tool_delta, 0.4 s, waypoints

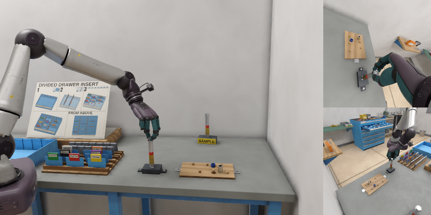R -56 328 1002, 1 100 1, 68 0 -74, 10, tips 15 35 124, 24 58 124, 6 62 125, -10 43 56, -22 42 51. Base. Camera 473, -1 21 98, 100 4 0

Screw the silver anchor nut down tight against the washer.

R500500502499499557507t500495500i500505500m500505500r500500500l501499501 B500500500
